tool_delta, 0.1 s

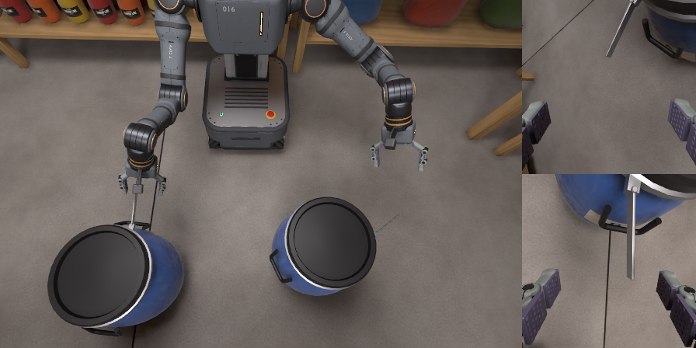R -343 821 274, -25 92 -30, -96 -28 -4, 90. L 430 732 323, 28 77 -57, -79 52 32, 106. Camera 1334, 3 93 38, 100 -3 0

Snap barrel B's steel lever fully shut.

R492515512482498493500 L500500500
